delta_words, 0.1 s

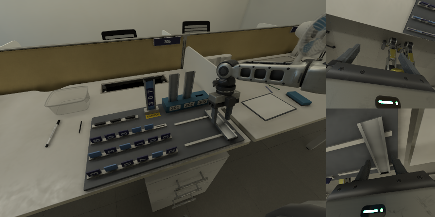R 248 411 390, 8 97 -25, 95 0 31, 57. L -379 158 46, 0 100 0, 95 0 31, 110. Base. Head -18 42. Camera 461, 0 67 74, 100 0 0

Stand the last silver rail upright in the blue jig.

R down 17 away 1 tipaway 0 L right 0 B500500500
